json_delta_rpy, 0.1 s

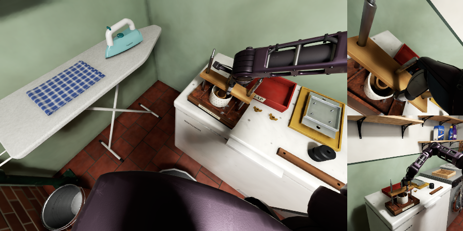R 526 -122 151, 0 0 -100, 91 -42 0, 56, tips 13 5 105, 17 74 105, 3 74 105, -11 75 102, -22 70 93. Base. Head 15 60. Camera 115 16 553, 47 13 -87, 27 -96 0

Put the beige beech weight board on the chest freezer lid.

{"arm": {"grip": 0.46, "thumb": {"thumb_x": 0.0, "thumb_y": 2.1, "thumb_z": 0.0}, "index": {"index_x": 0.0, "index_y": -1.9, "index_z": 0.0}, "middle": {"middle_x": 0.0, "middle_y": -2.5, "middle_z": 0.0}, "ring": {"ring_x": 0.0, "ring_y": -2.5, "ring_z": 0.0}, "little": {"little_x": -0.2, "little_y": 7.5, "little_z": -1.5}}}
